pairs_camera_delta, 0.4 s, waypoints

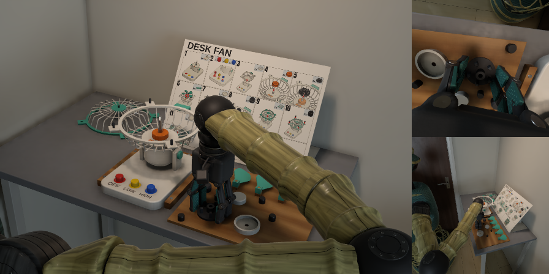R 11 159 1150, -4 88 48, -81 -31 50, 58. Camera 1543, 4 -87 -49

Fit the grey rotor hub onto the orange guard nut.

position x=-6 y=-126 z=-51 rotation rx=+0.0 ry=+1.1 rz=+0.5 grip=-11
